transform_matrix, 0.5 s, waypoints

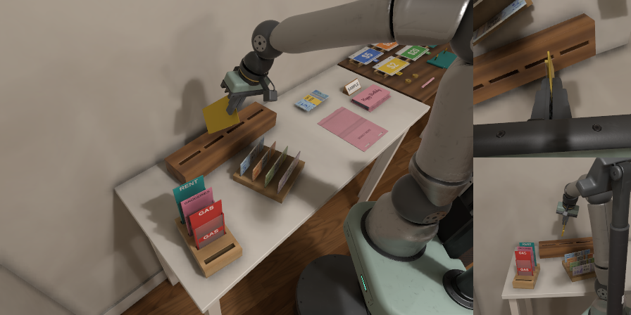R 467 -257 256, 37 -14 -92, 81 53 25, 1. Base. Camera 464 369 726, -1 -69 -73, -100 2 -1
matrix: -0.453 0.809 0.374 0.467 0.834 0.533 -0.142 -0.257 -0.314 0.248 -0.916 0.256; gripper: 0.001
base: 0.000 0.000 0.000

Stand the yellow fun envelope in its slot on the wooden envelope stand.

matrix: -0.966 0.213 0.143 0.464 0.170 0.950 -0.263 -0.330 -0.192 -0.230 -0.954 0.251; gripper: 0.000
